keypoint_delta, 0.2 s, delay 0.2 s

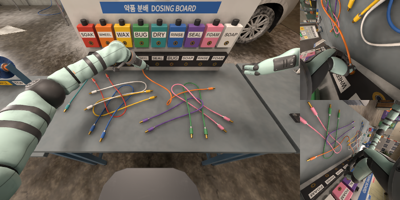R 343 250 322, 1 59 80, -95 27 -19, 0, tips 15 31 90, 16 47 91, 5 36 62. L -50 411 538, 0 67 74, -94 -25 23, 5, tips 15 -38 102, 15 -56 92, 3 -55 105. Base. Head 0 45. Camera 1327, 0 81 59, 100 0 0

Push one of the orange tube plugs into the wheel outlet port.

R499500501505500501497502500t499500500i500500500m499500500 L499502497504501499494498502t500476485i501507500m501512496 B500500500
